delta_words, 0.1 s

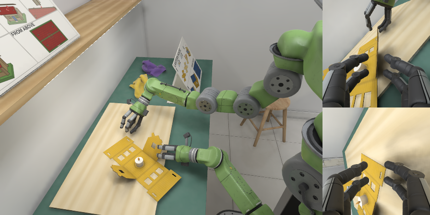R -216 763 800, -55 61 -57, 30 78 55, 32, tips 18 -24 147, 18 24 147, -18 24 147, -18 -24 147. L -36 757 642, -83 32 46, 55 62 56, 30, tips 19 23 146, 18 -23 147, -18 -23 146, -18 23 147. Base. Camera 816, -3 62 78, 100 5 0

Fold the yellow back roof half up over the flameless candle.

R up 1 open 1t500501500i500500500m500500500r500500500 L left 13 down 5 away 7 tipaway 0t500500500i500500500m500500500r500500500 B500500500
